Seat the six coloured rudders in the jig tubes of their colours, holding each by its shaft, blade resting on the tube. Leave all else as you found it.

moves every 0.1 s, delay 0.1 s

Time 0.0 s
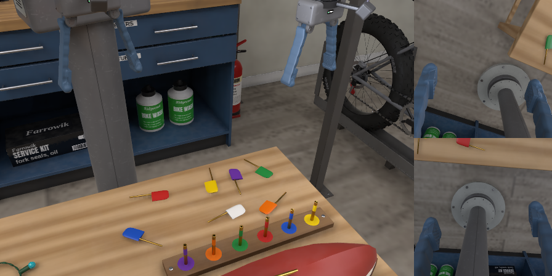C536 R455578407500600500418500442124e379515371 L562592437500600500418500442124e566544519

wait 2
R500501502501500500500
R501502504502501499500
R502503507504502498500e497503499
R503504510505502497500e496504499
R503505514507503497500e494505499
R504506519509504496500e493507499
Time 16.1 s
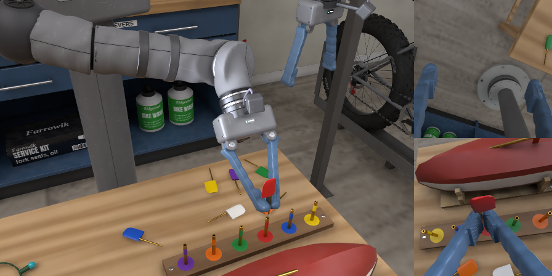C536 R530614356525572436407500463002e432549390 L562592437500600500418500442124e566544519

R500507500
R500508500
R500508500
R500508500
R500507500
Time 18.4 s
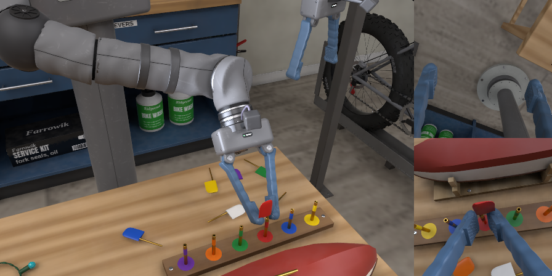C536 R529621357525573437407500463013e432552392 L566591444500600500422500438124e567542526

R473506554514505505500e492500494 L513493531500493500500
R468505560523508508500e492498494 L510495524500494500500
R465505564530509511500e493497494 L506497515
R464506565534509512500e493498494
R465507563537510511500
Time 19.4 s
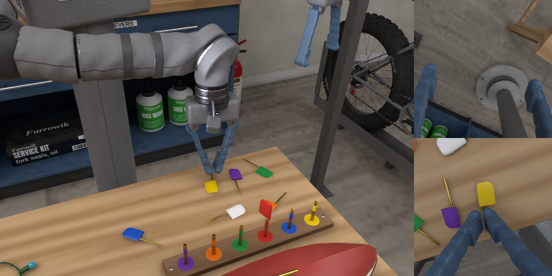C536 R507629400501600496401500483002e425554387 L571588456500600500428500430124e567539538

hold
hold
hold
R500504500
R500507501
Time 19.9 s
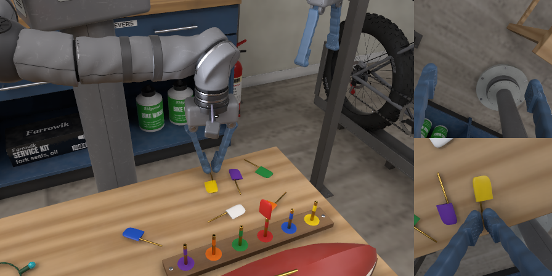C536 R506629401500600500401500484002e424555387 L571588456500600500428500431124e567539538

R500510501
R500511501
R500509500
R500507500500501500500
R496504499499505500500
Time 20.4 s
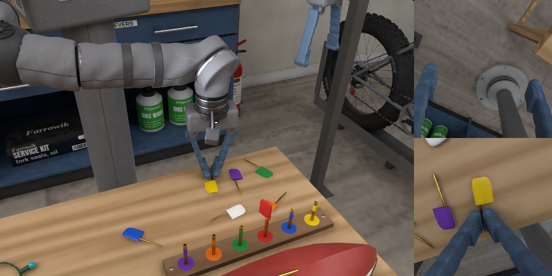C536 R506633401500600500401500484002e424557388 L571588456500600500428500431124e567539538

R491502499500511500500
R482502499500521500500
R475502500500529500500
R467502503500527500500
R462502505500519500500
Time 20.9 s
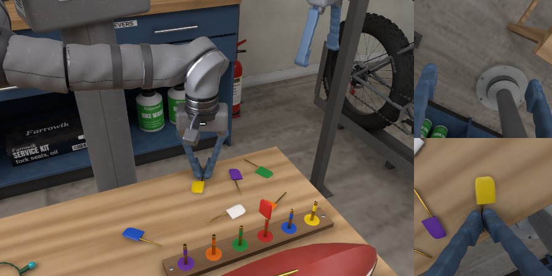C536 R501633401501600500400501509001e420557385 L571588456500600500428500431124e567539538

R458502507500502501500
R458502506500487501500
R460502504500474501500
R463502501501468501500
R470502498501469502500
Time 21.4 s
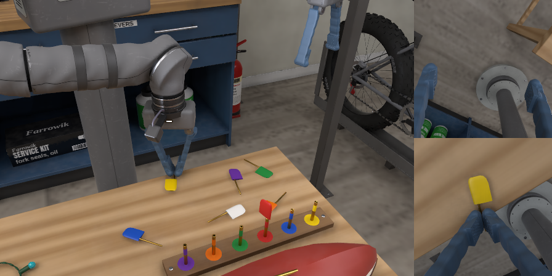C536 R486633404501600499400501506001e406556379 L571588456500600500428500431124e567539538

R477501497501474502512
R486497498501484502500
R493493500504492502500
R497490502514497505500e499499499
R500488503524499507500e503501501
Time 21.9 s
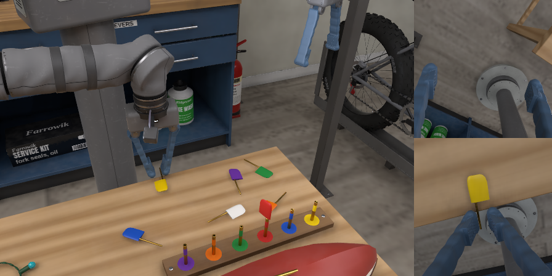C536 R477633403500600501403500474014e398557377 L571588456500600500428500431124e567539538

R500490505532500509500e508505504
R501493506536500510500e515508507
R501496506538500510500
R501498505537500510500
R500500504529500508500
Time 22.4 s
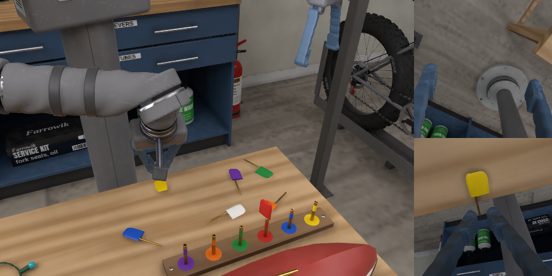C536 R477629405486587547404500473014e402559378 L571588456500600500428500431124e567539538

R501501503520500506500
R500502502511500503500
hold
hold
hold
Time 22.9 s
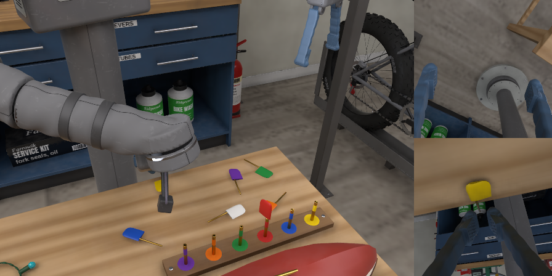C536 R477630406481573566404500473014e411562383 L571588456500600500428500431124e567539538

hold
R502504501500502500500
R503508501
R503510501500502500500
R502509501
hold
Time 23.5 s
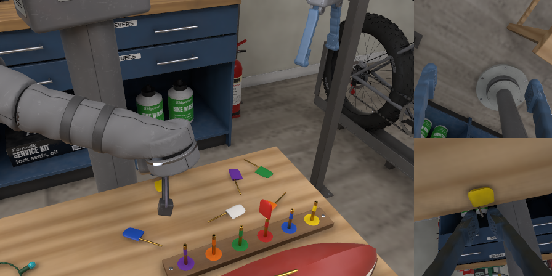C536 R478632406483572567403500475014e411563383 L571588456500600500428500431124e567539538

hold
hold
R500500500500500500487
hold
hold
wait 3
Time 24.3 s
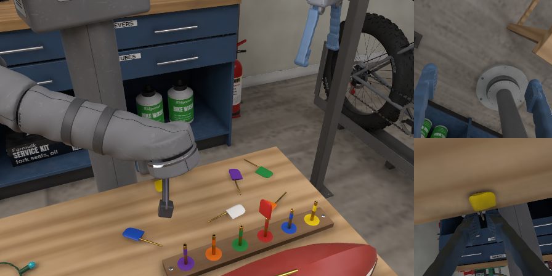C536 R478633407483572567403500475002e411564384 L571588456500600500428500431124e567539538

hold
hold
R500497499
R502493497499500500500
R507487490497500499500
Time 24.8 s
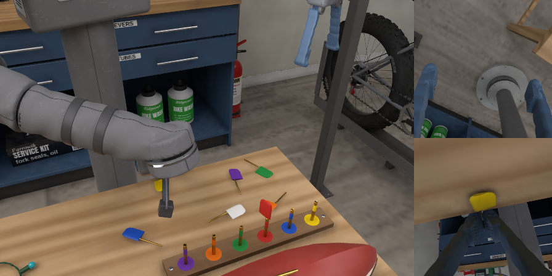C536 R478633407483572567403500475002e411564384 L571588456500600500428500431124e567539538

R514483483493499497500
R525482477485498493500
R535483475476496490500
R544484474470495487500
R550484474468495487500
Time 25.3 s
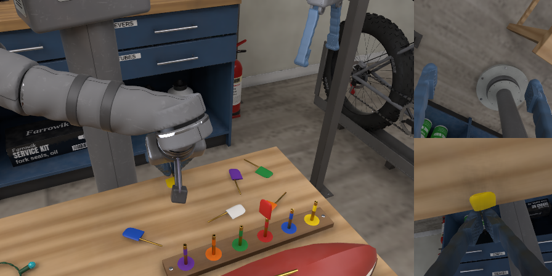C536 R485627400486582555404502473002e414558382 L571588456500600500428500431124e567539538

R554485474469495486500
R556485474470496487500
R558486475471496487500
R558487476472496487500
R559487476472496487500
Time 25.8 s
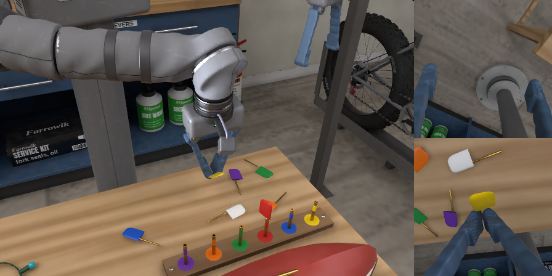C536 R509620388501599511407505464002e424549385 L571588456500600500428500431124e567539538

R559488475472495487500
R559489475471495487500
R558490475470495487500
R557491475469495486500
R555493475468495486500
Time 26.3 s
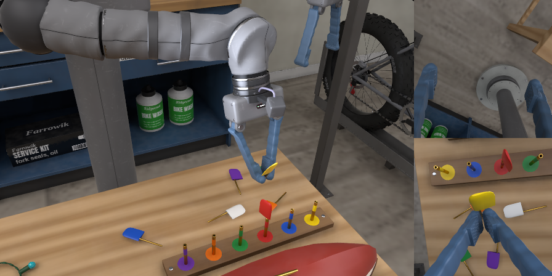C536 R533616377518594472410504456002e437546394 L571588456500600500428500431124e567539538

R550495475469495486500
R543498477473496487500
R532500481481497491500
R521502485488498494500
R511502491
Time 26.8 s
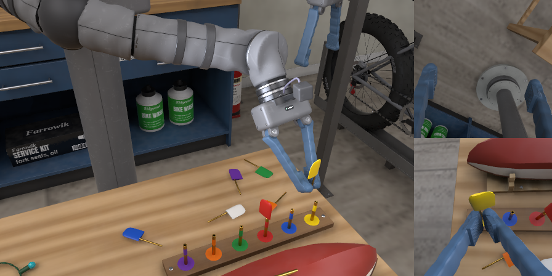C536 R551614368534574442413500450002e447548405 L571588456500600500428500431124e567539538

hold
hold
hold
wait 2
R499503499
R499505498501500501500
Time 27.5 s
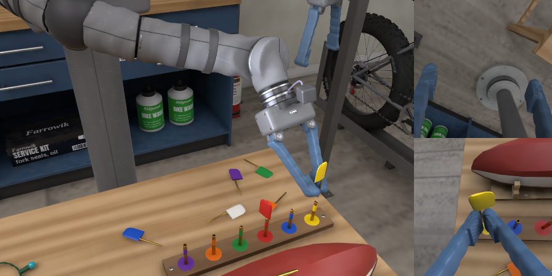C536 R553614366536571440414500449002e448549407 L571588456500600500428500431124e567539538

R499507498
R500507500
R500507501
R500506500
R500505500
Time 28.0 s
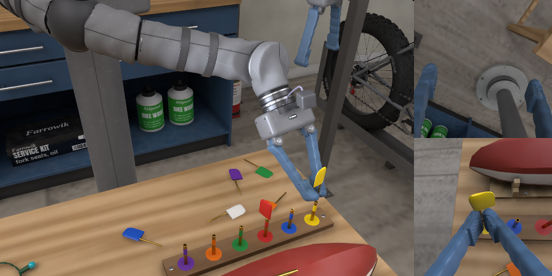C536 R552617366535572440414500449002e448551408 L571588456500600500428500431124e567539538

R500504500
R500503500
hold
hold
hold
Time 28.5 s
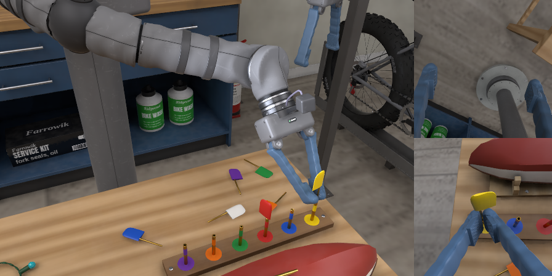C536 R553619366535572440414500449002e449551408 L571588456500600500428500431124e567539538

R500500500500500500510
R500500500500500500507
hold
hold
hold
hold
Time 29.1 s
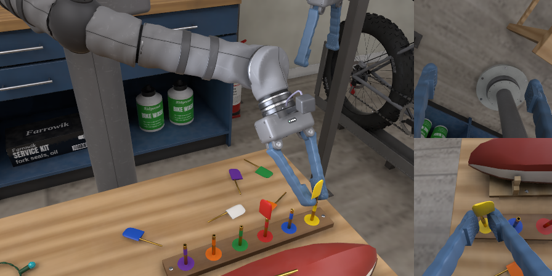C536 R552619366535572440414500449013e449552408 L571588456500600500428500431124e567539538

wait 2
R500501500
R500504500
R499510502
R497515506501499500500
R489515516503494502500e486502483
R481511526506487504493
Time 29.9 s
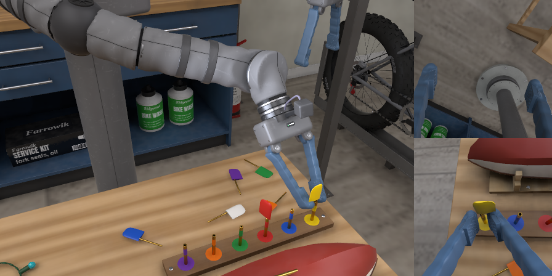C536 R552622367535573441414500449013e449553409 L571588456500600500428500431124e567539538

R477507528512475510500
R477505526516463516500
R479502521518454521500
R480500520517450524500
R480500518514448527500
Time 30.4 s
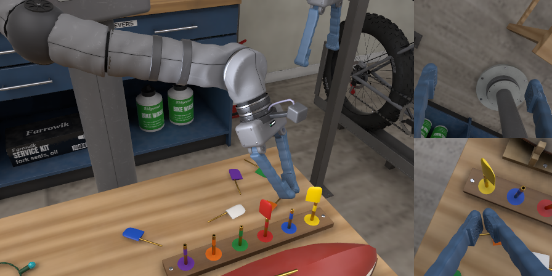C536 R543625377539588472444498417002e437551395 L571588456500600500428500431124e567539538

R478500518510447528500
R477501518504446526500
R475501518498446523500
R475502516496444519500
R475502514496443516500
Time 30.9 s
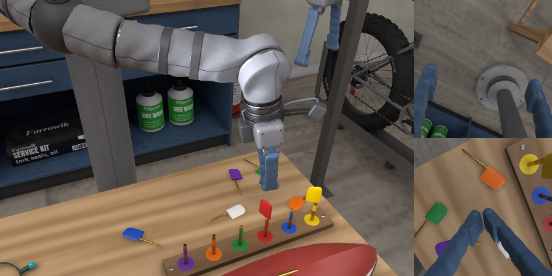C536 R535625383515599499510497401002e444549402 L571588456500600500428500431124e567539538

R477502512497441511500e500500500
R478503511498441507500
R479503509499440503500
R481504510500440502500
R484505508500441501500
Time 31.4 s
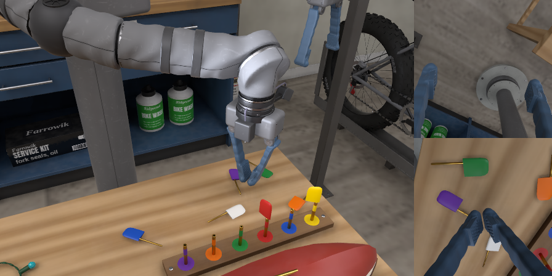C536 R525626389500600500586499449002e443550402 L571588456500600500428500431124e567539538

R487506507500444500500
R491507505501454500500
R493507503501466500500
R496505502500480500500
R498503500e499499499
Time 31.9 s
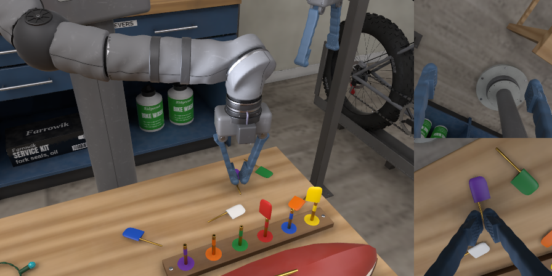C536 R520629392500600500599500515002e437555397 L571588456500600500428500430124e567539538

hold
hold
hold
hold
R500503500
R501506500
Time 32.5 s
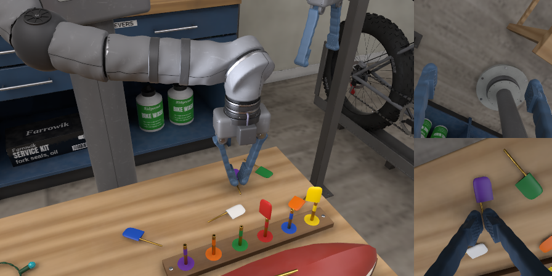C536 R520630392500600500598500520002e437555397 L571588456500600500428500431124e567539538

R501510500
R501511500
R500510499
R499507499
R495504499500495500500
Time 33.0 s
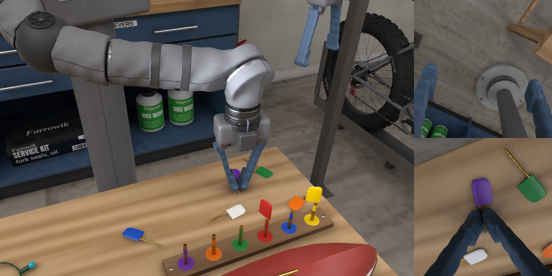C536 R520633391500600500598500519002e438557398 L571588456500600500428500431124e567539538

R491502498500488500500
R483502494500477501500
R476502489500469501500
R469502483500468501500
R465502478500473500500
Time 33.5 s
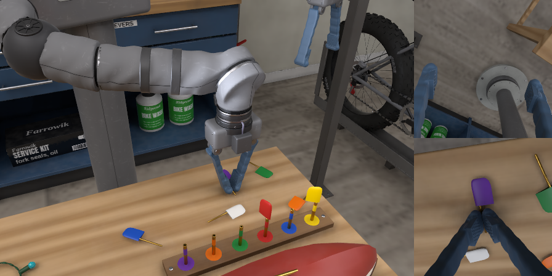C536 R515633390500600500590500544001e433558395 L571588456500600500428500431124e567539538

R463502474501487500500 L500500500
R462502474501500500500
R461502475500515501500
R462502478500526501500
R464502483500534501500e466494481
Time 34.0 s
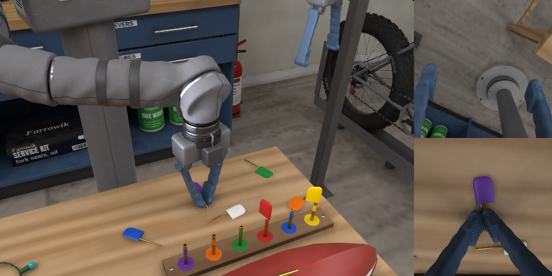C536 R500633380500600500586500551001e418560385 L571588456500600500428500431124e567539538

R465502487500539500500
R466502493500542501500
R468502497500543501500
R470502502501544501500
R471502505501545501500
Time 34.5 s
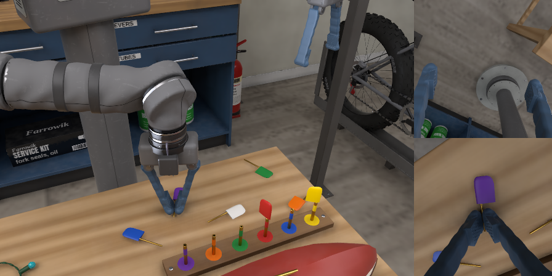C536 R488633376501600499600499502001e404557379 L571588456500600500428500431124e567539538

R473502509501545501500
R476502512501545501500
R478502516501545501500
R481502518501546501500
R483502520500546501500
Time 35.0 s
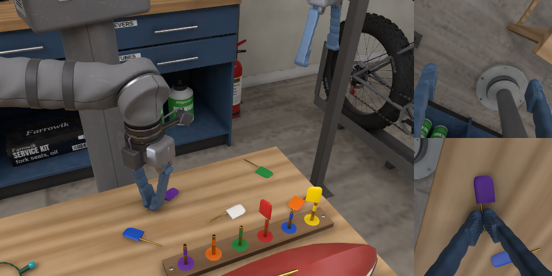C536 R476633380501600500577499436001e394555375 L571588456500600500428500431124e567539538

R486502521501547500500
R490502523501546500500
R493502524501546500500
R496502526501546501500
R499502526501547500500
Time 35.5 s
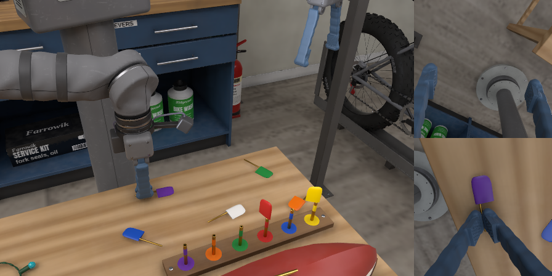C536 R471633388500600500520500402001e391551374 L571588456500600500428500431124e567539538

R503502525501547500500
R506502524501547500500
R510502525501547500500
R513502522500547500500
R515502520500547500500
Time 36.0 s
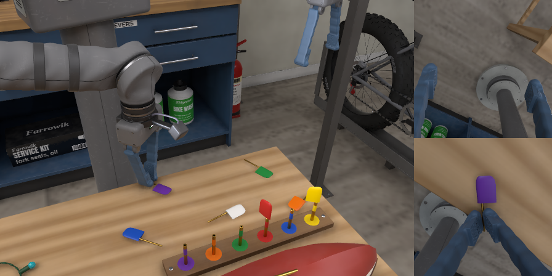C536 R472633396500600500461500408002e394549374 L571588456500600500428500431124e567539538

R517502517500545499500
R517502514501539499500
R514501510501531500507
R510497507502519501500
R505493504504509502500
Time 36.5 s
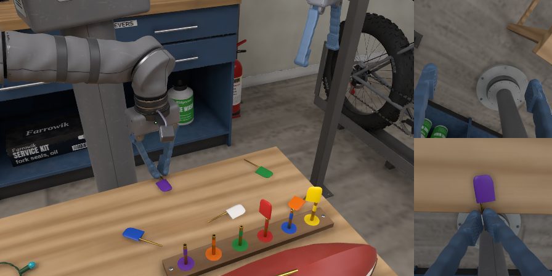C536 R477633403500600500415500447002e402546375 L571588456500600500428500431124e567539538

R501489503512503506500
R498488502521501512500
R497490504529500516500
R497493505533500517500
R497496506535500518500
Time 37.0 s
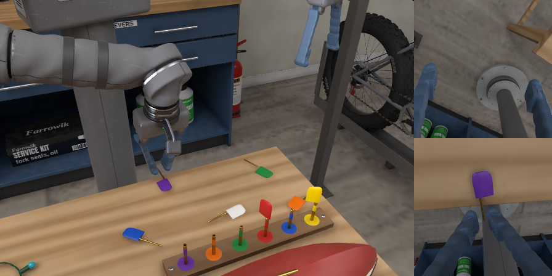C536 R478630404486596524411499454013e406545376 L571588456500600500428500431124e567539538

R498498505534500517500
R500500504528500513500e535524523
R500501503519500509500e527522520
R500502502510500505500
hold
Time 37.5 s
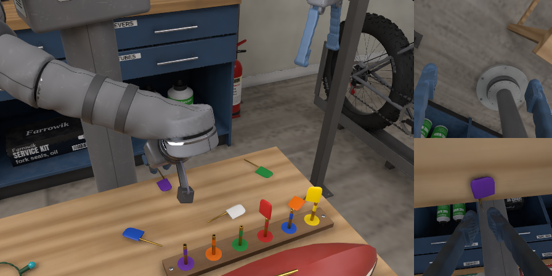C536 R477629406469574559411500454013e419553384 L571588456500600500428500431124e567539538

R500500501501500501500
hold
hold
R500500499
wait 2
R500505500500502500500
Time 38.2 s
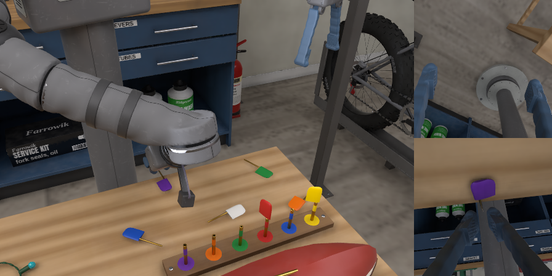C536 R477630406468573561411500454013e421555385 L571588456500600500428500431124e567539538

R500509499500504500500e495509500
R499511499e495513502
R499509500e496513502
R500506500
hold
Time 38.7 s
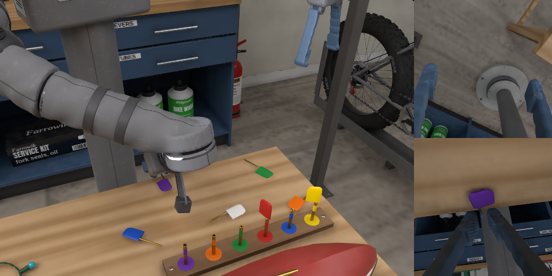C536 R477633406470572562410500457013e420558386 L571588456500600500428500431124e567539538

hold
R500500500500500500487
hold
hold
hold
hold
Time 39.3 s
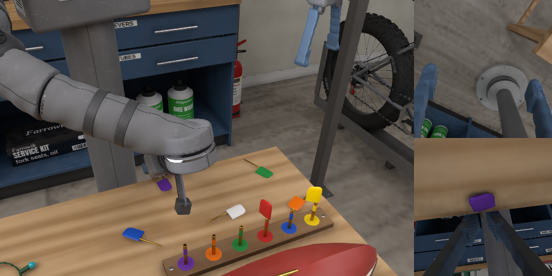C536 R477633406470572562410500457003e420559386 L571588456500600500428500431124e567539538

hold
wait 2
R500496499
R501492497499500500500
R505485487495500498500
R509482476490501495500
